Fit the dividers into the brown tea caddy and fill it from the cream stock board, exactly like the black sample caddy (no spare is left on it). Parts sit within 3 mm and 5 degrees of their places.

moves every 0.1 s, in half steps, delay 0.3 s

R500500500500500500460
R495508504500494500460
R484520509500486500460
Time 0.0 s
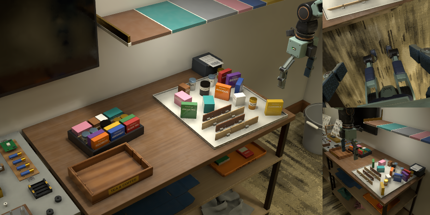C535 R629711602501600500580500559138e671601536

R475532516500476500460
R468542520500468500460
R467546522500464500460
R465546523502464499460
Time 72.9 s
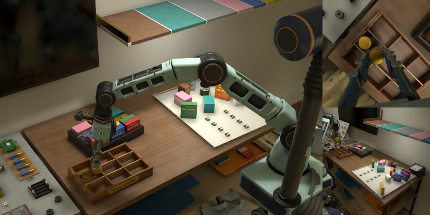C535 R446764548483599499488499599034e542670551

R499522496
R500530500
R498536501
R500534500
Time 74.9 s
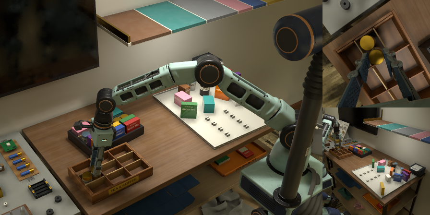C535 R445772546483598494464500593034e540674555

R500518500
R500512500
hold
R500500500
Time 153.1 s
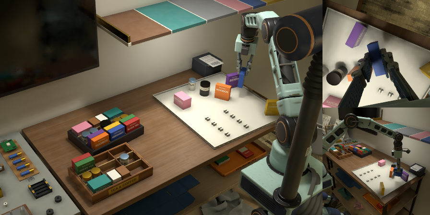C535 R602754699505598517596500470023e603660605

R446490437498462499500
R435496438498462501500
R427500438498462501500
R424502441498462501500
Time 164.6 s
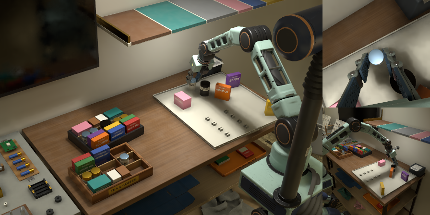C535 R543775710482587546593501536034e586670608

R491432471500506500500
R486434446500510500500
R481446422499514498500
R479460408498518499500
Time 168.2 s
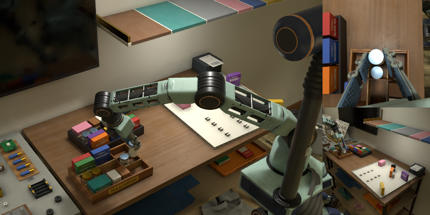C535 R478763570530587539579500439034e539675526

R495514504503502497500
R497520503
R498524501502500499500
R500532500
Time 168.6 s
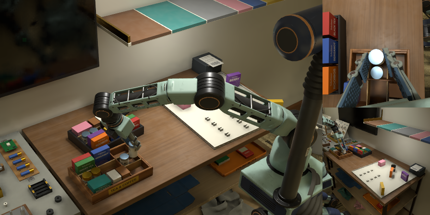C535 R477764570531587539579499439034e538676526

R500540500
R500538500
R500530500
R500514500
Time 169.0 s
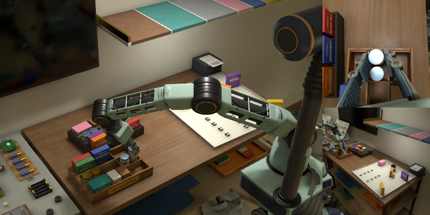C535 R477770571532586540579500438034e536680526

hold
R500502500
hold
hold
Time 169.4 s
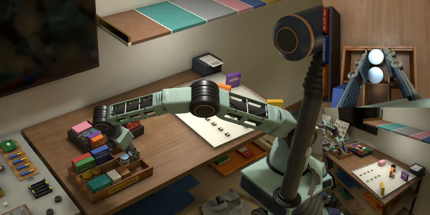C535 R477775571532586540579500438034e535683526

R498496499
R498492499
R499494498
R500502500
R500506500
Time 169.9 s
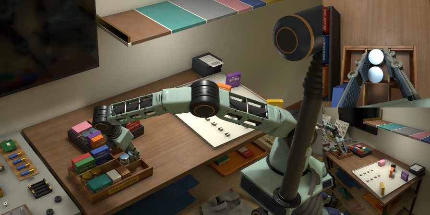C535 R477775570532586540579500438034e535683526

R500506500
R500502500
hold
hold
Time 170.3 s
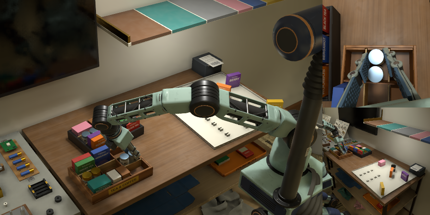C535 R477775570532586540579500438034e535683526

R500502500500500500510
R500502500500500500505
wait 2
R500482500
R500456500
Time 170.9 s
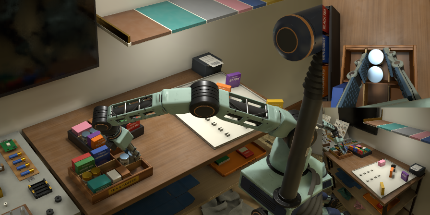C535 R477776570532586540579500438040e535683526

R513436509498498501500
R536430523496496501500
R563442537494494502500
R583466548492490502500
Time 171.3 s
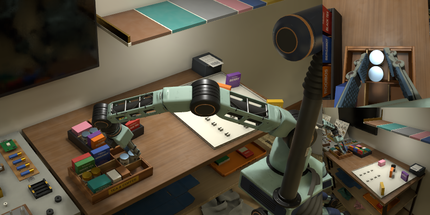C535 R477771570532586540579500438039e536681526

R593486553492488500500
R594496555490488501500
R596498557490488503540
R594496555492490502540
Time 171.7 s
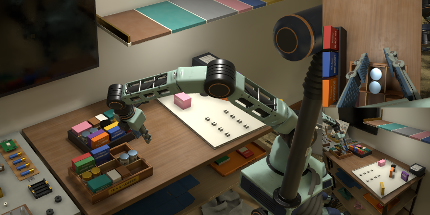C535 R489759578528588538582499443039e547663528

R596496555492490500540
R597498559490488501540
R596498557490488503532
R598498556492488502500
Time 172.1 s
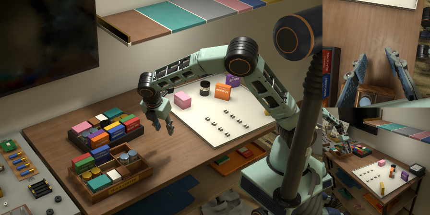C535 R510759590523591534587497451051e562648534

R596496555492488502500
R593496553490488501500
R596498555490488501500
R596498557492488502500
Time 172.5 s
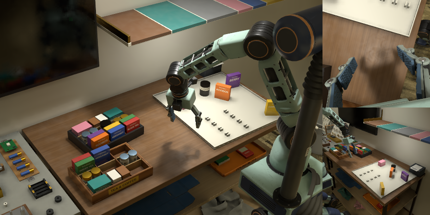C535 R532758602517594530592496460096e577639541

R597498559492488502500
R596496557492488502500
R596496557492488500500
R596498555492488500500
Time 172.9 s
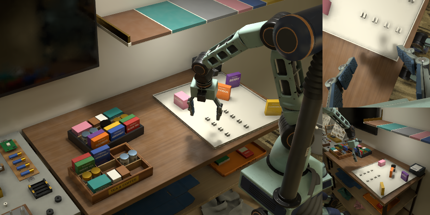C535 R552758614513596524595495469096e590634548

R596498555492488502500
R598496556492488502500
R598496556492488500500
R596498557492488500500
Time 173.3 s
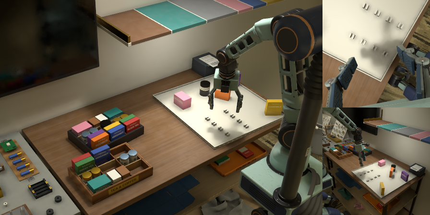C535 R573757626509598519598495479096e598633552

R596498557492488500500
R598498556492488500500
R596498555492486502500
R594498555492486502500
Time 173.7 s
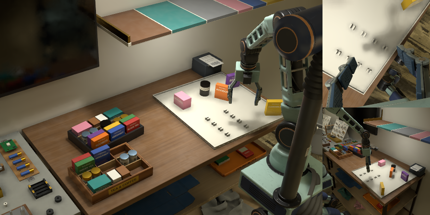C535 R594756638505599512599497488096e600634560

R596500555492488500500
R593504551492488500500e511534572
R576512544494490502500
R551524531498494501500
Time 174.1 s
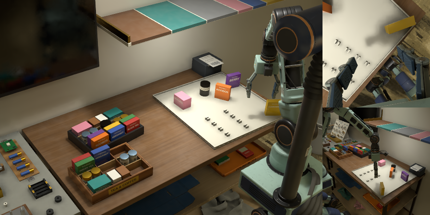C535 R616756651501600505600499498096e602638574

R530524516
R510512505
hold
hold
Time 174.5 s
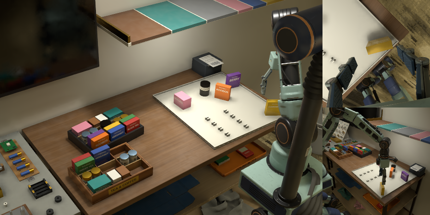C535 R632759660499600500600501505096e605645588

R499522498499500498500
R499542498
R499546498
R502534499
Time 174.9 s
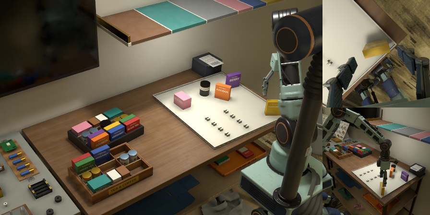C535 R633760661500600501600500505096e605646590

R500520500500500500500
hold
hold
R500498500500500500471
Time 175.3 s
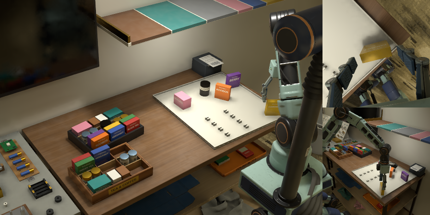C535 R634769660500600500600500505096e605649593

hold
hold
hold
hold
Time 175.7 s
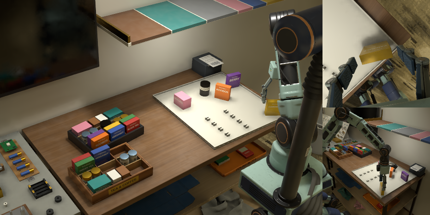C535 R633770660500600500600500505094e605649594

hold
R500496500500500500496
R498474501
R493450496
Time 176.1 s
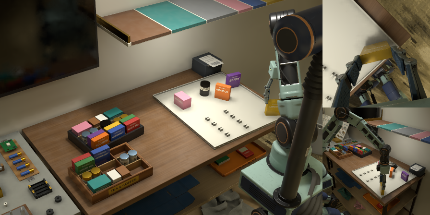C535 R633770661500600500600500505070e605649594

R463448480500496500500
R430462463499494502500
R408478452499492502500
R403490450498490501500
